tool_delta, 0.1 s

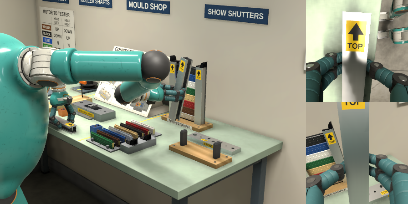R 98 445 1593, 85 10 52, 50 16 -85, 21, tips 0 -18 144, 12 20 146, -12 20 146. L -384 639 1751, 8 99 -8, -73 0 -68, 22, tips 0 17 144, 12 -22 146, -12 -23 147. Base. Camera 652, 0 29 96, 100 0 0

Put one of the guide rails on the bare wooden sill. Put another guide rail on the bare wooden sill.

R509546484515508484485t500528485i500476490m500476490 L500500500500500500485t500475488i500524490m500527488 B500500500
